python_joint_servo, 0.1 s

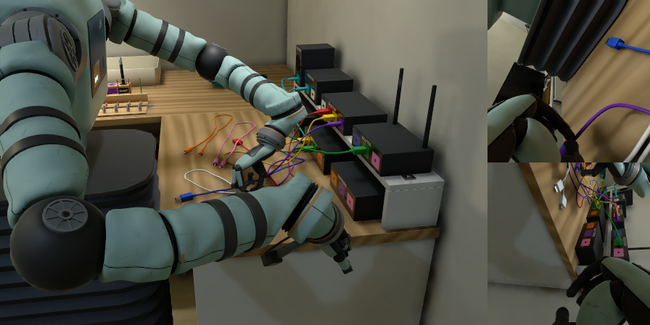R joints 17 67 -25 103 92 -43 -57, 492 -331 73, 51 -13 -85, 25 97 0, 8, tips 14 25 91, 15 54 92, 5 37 63. L joints 66 22 -71 76 136 -87 -84, 372 -53 51, 0 -30 -95, 93 34 -11, 0, tips 14 -31 90, 16 -44 92, 6 -38 53. Torso joints 265. Base. Camera 252 -894 531, 12 90 -43, 99 -14 -2
right.servo_j([0.305, 1.164, -0.440, 1.794, 1.611, -0.754, -0.996])
right.gripper.move(0.008)
right.move_thumb(0.014, 0.025, 0.091)
right.move_index(0.015, 0.054, 0.092)
right.move_middle(0.005, 0.037, 0.063)
left.servo_j([1.146, 0.379, -1.237, 1.325, 2.369, -1.526, -1.467])
left.gripper.move(0.000)
left.move_thumb(0.014, -0.031, 0.090)
left.move_index(0.016, -0.044, 0.092)
left.move_middle(0.006, -0.038, 0.053)
torso.move(0.265)
base.move(0.000, 0.000, 0.000)

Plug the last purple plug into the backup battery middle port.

right.servo_j([0.305, 1.164, -0.440, 1.793, 1.612, -0.754, -0.997])
right.move_thumb(0.014, 0.024, 0.091)
right.move_index(0.015, 0.054, 0.091)
right.move_middle(0.005, 0.036, 0.062)
left.servo_j([1.103, 0.443, -1.200, 1.382, 2.240, -1.324, -1.345])
left.move_thumb(0.016, -0.043, 0.083)
left.move_index(0.019, -0.031, 0.083)
